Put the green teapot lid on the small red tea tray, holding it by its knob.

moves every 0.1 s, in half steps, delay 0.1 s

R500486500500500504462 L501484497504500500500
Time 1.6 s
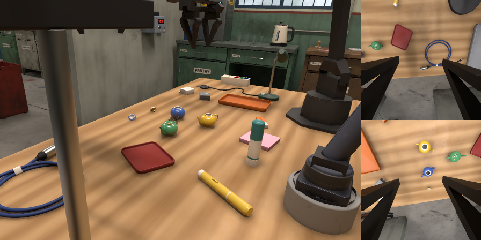C522 R512516429501600500442501419066 L469505350500600498442498419066

R493490492499496505500
R482496481500492507500
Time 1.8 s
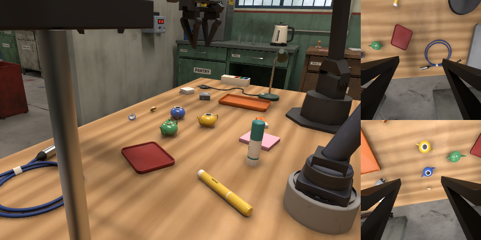C522 R512516429501600500442501419057 L469505350500600498442498419066

R464510458500482512500
R446526432500472516500
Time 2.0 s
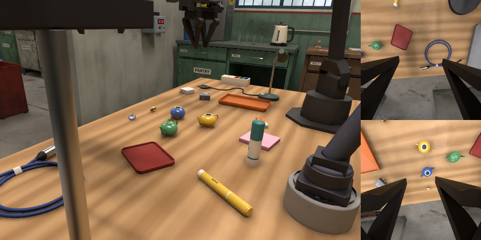C522 R512516428501600500443500418039 L469505350500600498442499419066

R431542413499462519500
R424554401499454522500
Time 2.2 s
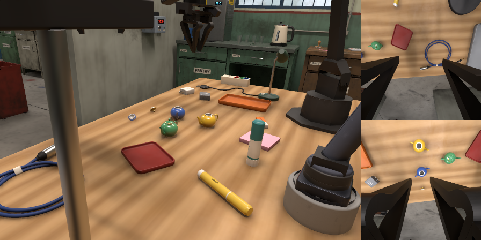C522 R508519423498600500449499414028 L469505350500600498442499419066

R424572401499452522500
R430590404499450522500
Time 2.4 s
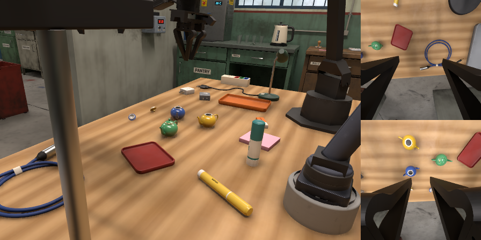C522 R503524416493600499460497408028 L469505350500600498442499419066

R439602415500452521500
R453610430499454519500
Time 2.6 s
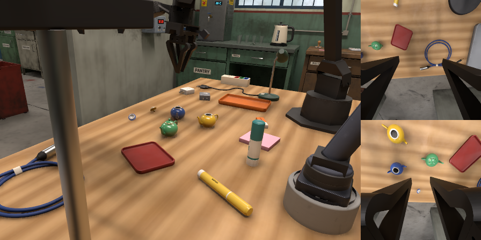C522 R497531409488599498473494404028 L469505350500600498442499419066

R468606449499462514500
R481588467499474510500
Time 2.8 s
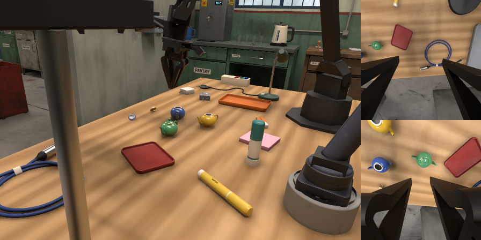C522 R494540404484599496485494401028 L469505350500600498442499419066

R491566480
R496544489
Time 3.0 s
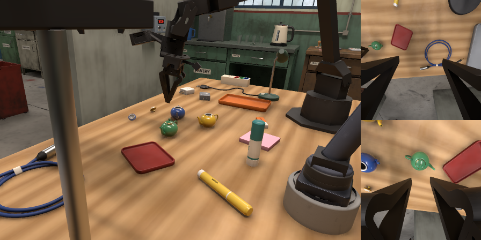C522 R492547402482598495492493401028 L469505350500600498442499419066

R499526494
R500512496499498503500
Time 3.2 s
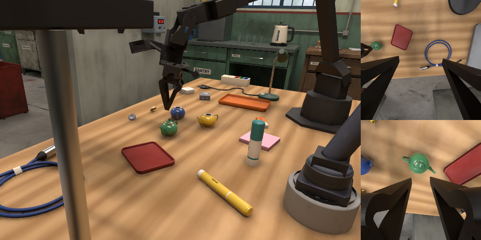C522 R492551401482598495493493400028 L469505350500600498442499419066

hold
hold
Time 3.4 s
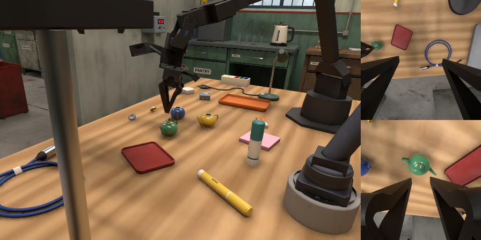C522 R492552401482598494494493400028 L469505350500600498442499419066

R500496496499498503488
R501504495
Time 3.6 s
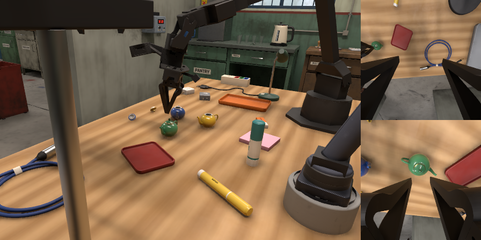C522 R492553401482598494494493400028 L469505350500600498442499419066

R504512495
R504520495
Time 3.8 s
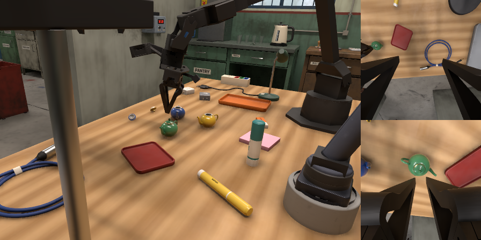C522 R492553401482598494494493400016 L469505350500600498442499419066

R504522495
R503518494
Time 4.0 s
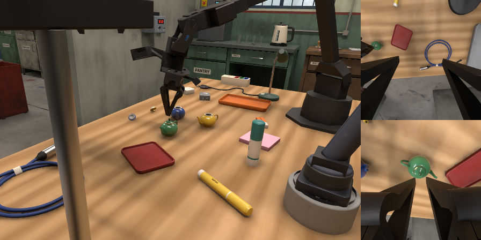C522 R492555401481598494494493400016 L469505350500600498442499419066

R503512494
hold
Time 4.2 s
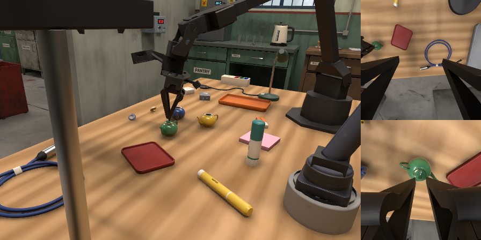C522 R493557401481598494494493400016 L469505350500600498442499419066

hold
hold
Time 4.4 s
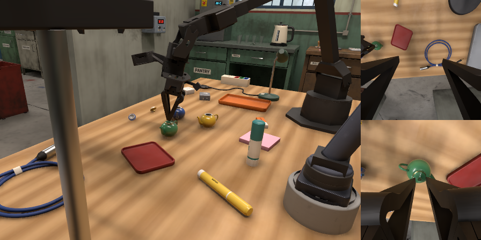C522 R493558400481598494494493400016 L469505350500600498442499419066

hold
R498498501
R499500505501500502490
hold
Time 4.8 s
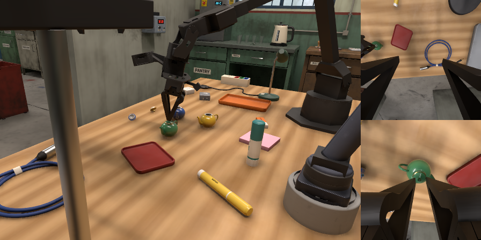C522 R493558400481598494494493400016 L469505350500600498442499419066

hold
hold
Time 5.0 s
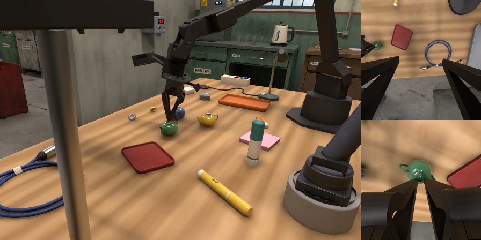C522 R493558401482598494495493400005 L469505350500600498442499419066

R498496504499500503497
hold
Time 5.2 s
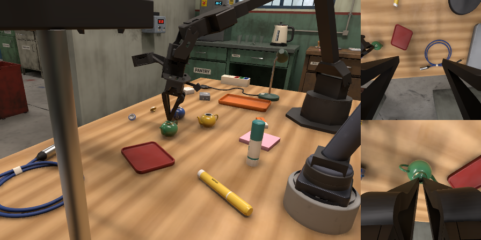C522 R493558401481598495495493400005 L469505350500600498442499419066

R498492504
R495476503499500503506
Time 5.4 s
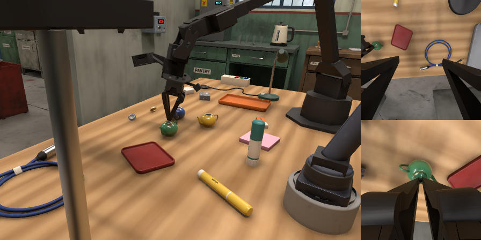C522 R493558401481598494495493400004 L469505350500600498442499419066

R492456502497502506500
R490432499496502509500
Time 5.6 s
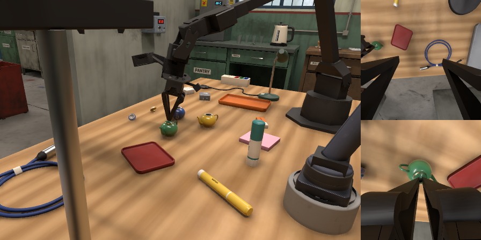C522 R493558401481598494495493400004 L469505350500600498442499419066

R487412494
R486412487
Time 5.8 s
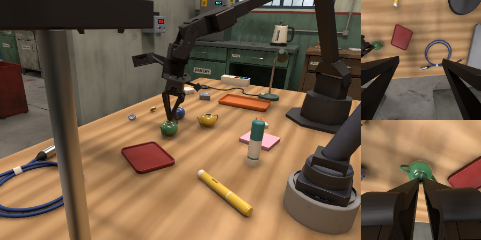C522 R493558401482598495494494400004 L469505350500600498442499419066

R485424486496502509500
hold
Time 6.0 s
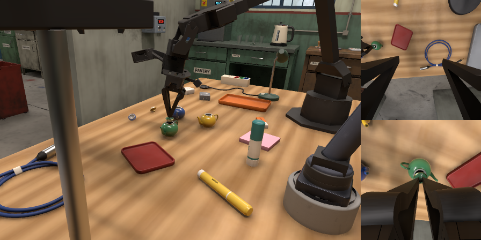C522 R493555401482598495494493400004 L469505350500600498442499419066

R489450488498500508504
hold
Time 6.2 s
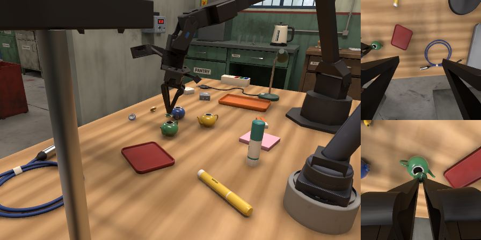C522 R493553400482598495493493400005 L469505350500600498442499419066

hold
hold
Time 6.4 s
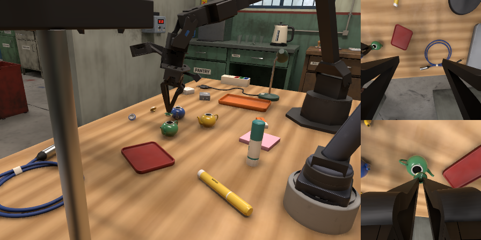C522 R493552400483598495493493400005 L469505350500600498442499419066

hold
R487474482499498505500
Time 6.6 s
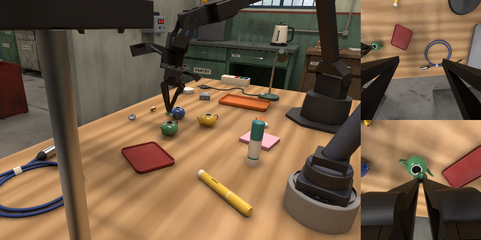C522 R493552400483598495493493400004 L469505350500600498442499419066

R483484463500494504500
R473488430499490503500
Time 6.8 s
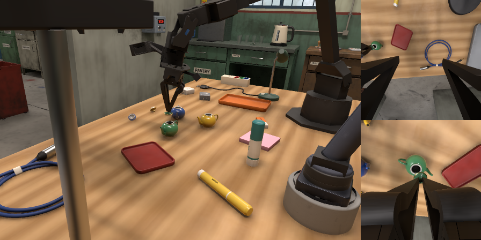C522 R492551399482598495494493400004 L469505350500600498442499419066

R465496400499484503500
R457498375499480503500
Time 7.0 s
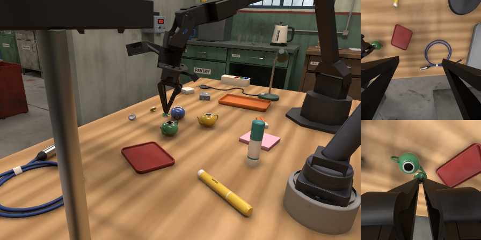C522 R491552394482598494496494400004 L469505350500600498442499419066

R455504362498478504500
R459524374499480505500
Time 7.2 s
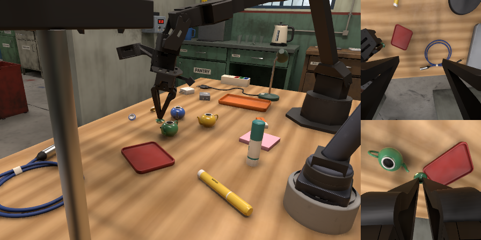C522 R487552385483598493502494400004 L469505350500600498442499419066

R467544399499482505500
R480552433498486504500
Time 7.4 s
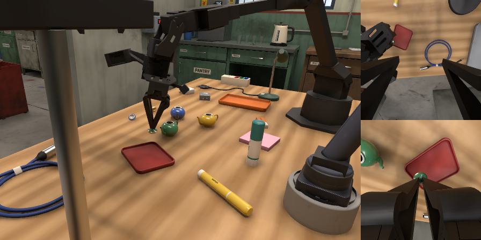C522 R485555376483598492507493400004 L469505350500600498442499419066

R488550463499490503500
R492534482
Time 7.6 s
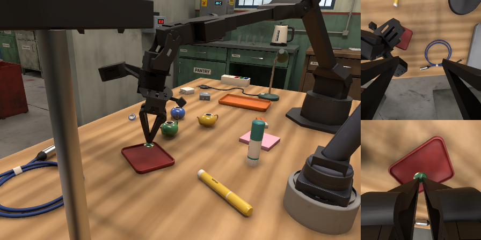C522 R484561371484598492511494401004 L469505350500600498442499419066

R491516489
R493502492
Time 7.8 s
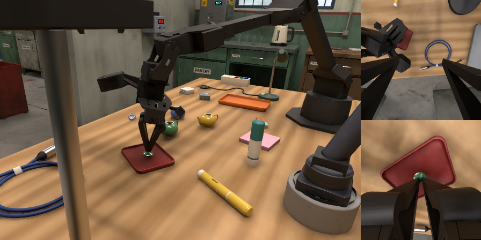C522 R483564370483598492511494401004 L469505350500600498442499419066

R497498495
hold
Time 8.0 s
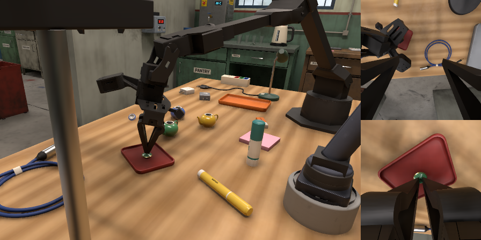C522 R483565370483598492512493401004 L469505350500600498442499419066

hold
R497482495498498504510
R495468491497498506508
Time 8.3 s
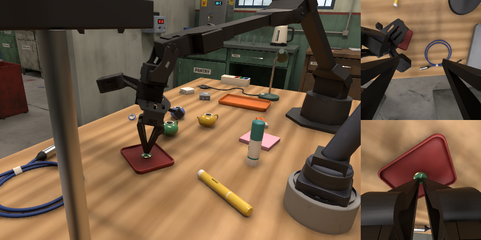C522 R483565370482598491512493401004 L469505350500600498442499419066

R493466492
R493460492
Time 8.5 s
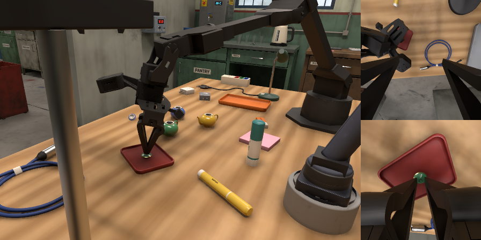C522 R483565370482598491512493401014 L469505350500600498442499419066

R491438492496498509500
R489410493495500512515
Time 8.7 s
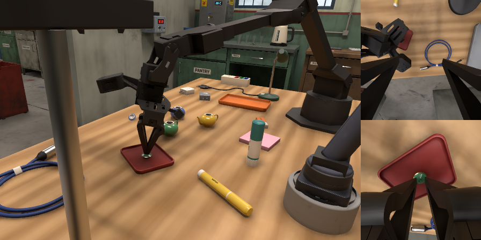C522 R483565370483598491512493401012 L469505350500600498442499419066

R491378501
R495348512
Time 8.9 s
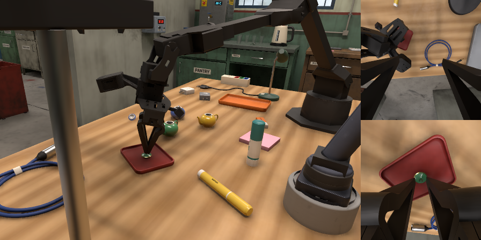C522 R483564370483598492512494401021 L469505350500600498442499419066

R511334531494500513500
R526340549494500510500
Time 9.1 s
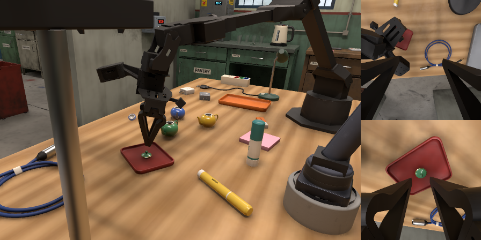C522 R484557371483598492512494401027 L469505350500600498442499419066

R533364553
R529394546493502508500
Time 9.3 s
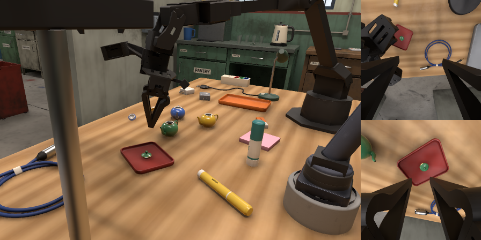C522 R486548374482598492512494401027 L469505350500600498442499419066

R519420528
hold
